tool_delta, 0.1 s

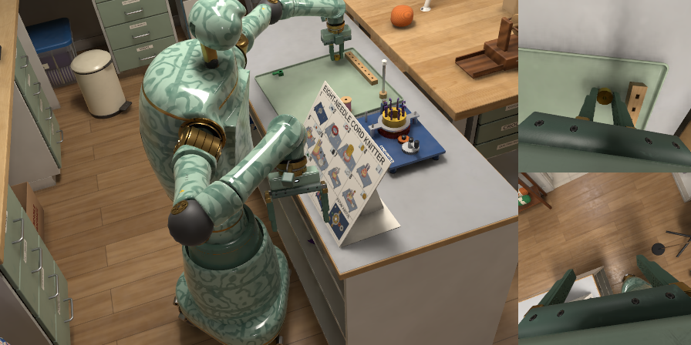R -24 957 860, 4 91 -42, -99 -1 -14, 110. L 165 1207 1953, 0 100 0, 98 0 20, 26. Base. Camera 1241, -8 68 73, 99 12 0

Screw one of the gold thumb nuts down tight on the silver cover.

R500501500500500500500 L485503455501500502491 B500500500
